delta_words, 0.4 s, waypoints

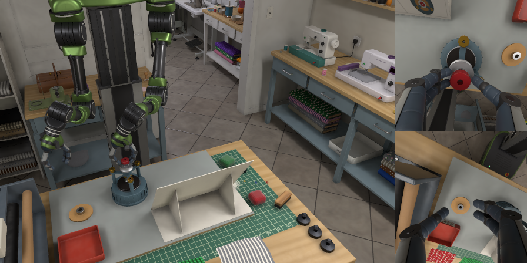R -596 886 1096, 0 100 1, 60 -1 80, 45, tips 0 -32 145, 12 30 146, -12 30 146. L -326 915 1154, 1 100 0, -91 1 -41, 37, tips 0 28 145, 12 -26 147, -12 -26 147. Base. Camera 1971, 0 55 83, 100 0 0

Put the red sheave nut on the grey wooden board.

R right 0 open 1t500500500i500500500m500500500 L left 1 up 1 away 2 cw 49 tipleft 1 close 10t500496501i500506500m500505500 B500500500
